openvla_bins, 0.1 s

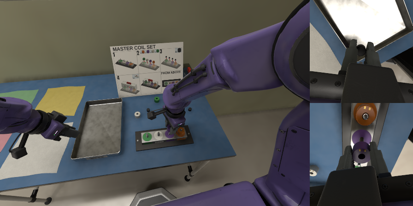R 71 112 569, 0 64 77, 43 69 -58, 32. L -317 113 491, 17 41 90, 84 41 -35, 18. Base. Head -12 50. Camera 603, 0 -64 -77

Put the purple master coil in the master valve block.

128 128 128 128 129 128 59 128 128 128 128 128 128 0 128 128 128 128 128
